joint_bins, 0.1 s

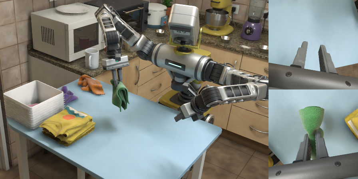R joints 142 35 -126 103 -43 68 -16, 417 -109 213, 6 28 -96, 91 -40 -6, 11. L joints 115 58 -107 83 -38 90 -81, 439 237 189, -20 -61 -77, -95 31 0, 26. Torso joints 393. Base. Camera 1507 774 906, -72 -52 -46, -61 79 6

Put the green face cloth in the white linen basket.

124 132 133 119 120 135 134 15 128 128 128 128 128 128 128 59 128 128 128 128
